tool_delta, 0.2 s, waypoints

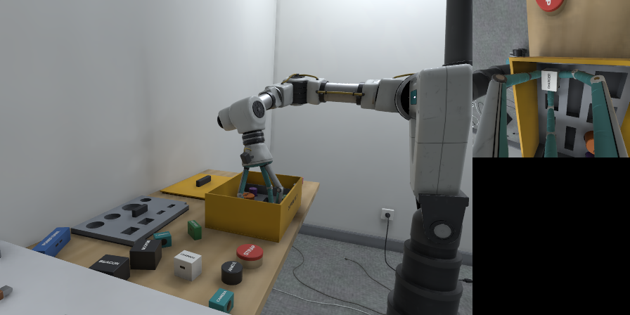R 91 306 730, 20 96 -20, -58 28 76, 42, tips 0 -30 199, 22 12 199, -24 13 199. Base. Camera 343, 0 19 98, 100 -2 0

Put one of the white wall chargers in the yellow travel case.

R500500500500500500506t500498500i505503500m498501500
